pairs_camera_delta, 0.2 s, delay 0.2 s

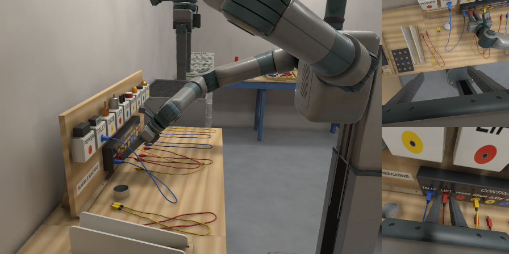R -266 111 1233, -72 64 27, 8 -31 95, 24. L -19 -160 885, -1 95 31, 8 -31 95, 128. Base. Camera 583, 1 -95 -31

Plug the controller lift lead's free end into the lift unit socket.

R: position x=+32 y=-29 z=+18 rotation rx=+0.0 ry=+0.5 rz=+0.1 | L: position x=-1 y=+1 z=+0 | base forward=+0 left=+0 turn_left=+0.0
